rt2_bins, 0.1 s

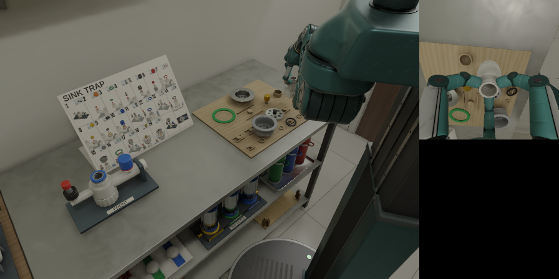R 139 -593 121, 0 -1 -100, -51 86 -1, 28, tips 0 -23 136, 19 11 136, -19 11 136. Base. Camera 171 529 783, 21 -70 -68, -96 -27 -2

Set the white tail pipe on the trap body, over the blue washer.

0 129 128 135 128 128 128 233 128 128 128 128 128 128 128 128 128 128 128 128
